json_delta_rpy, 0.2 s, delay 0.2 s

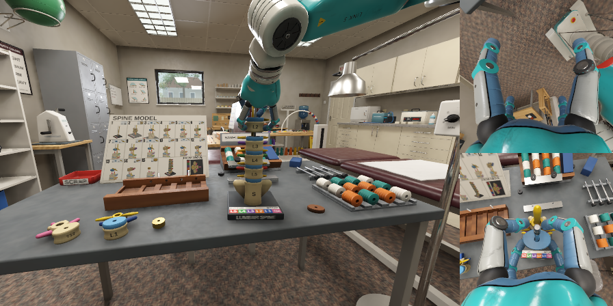R 535 -299 249, 70 -32 -64, -71 -45 -55, 47, tips 0 -23 120, 19 0 120, 0 37 123, -36 0 123. L 361 259 308, 0 0 -100, 0 -100 0, 126, tips 0 73 123, 73 0 123, 0 -73 123, -73 0 123. Base. Head -27 11. Camera 162 -42 247, 88 -44 -19, -45 -89 0

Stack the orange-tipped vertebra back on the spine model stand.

{"right": {"position": {"x": 0.0, "y": 0.0, "z": -0.5}, "grip": 0.25, "thumb": {"thumb_x": 0.0, "thumb_y": -1.2, "thumb_z": 1.1}}}
